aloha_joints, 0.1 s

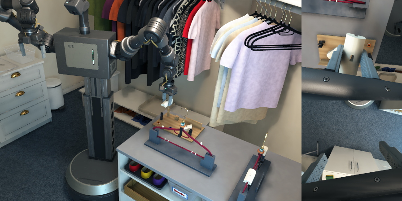R joints 143 32 -89 128 -83 53 -171, 336 -191 561, 0 0 -100, 0 100 0, 110. L joints 135 31 107 135 35 1 -104, 184 564 272, 0 1 -100, -54 -84 -1, 35. Torso joints 852. Base. Camera 1605 664 1111, -85 -12 -51, -17 98 4
[2.348, 0.545, 1.871, 2.355, 0.610, 0.023, -1.811, 0.32, 2.494, 0.563, -1.550, 2.229, -1.456, 0.927, -2.978, 1.00, 0.852, 0.000, 0.000, 0.000]

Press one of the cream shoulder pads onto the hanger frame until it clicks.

[2.339, 0.492, 1.918, 2.325, 0.598, 0.057, -2.007, 0.00, 2.494, 0.562, -1.550, 2.228, -1.456, 0.928, -2.978, 1.00, 0.852, 0.000, 0.000, 0.000]
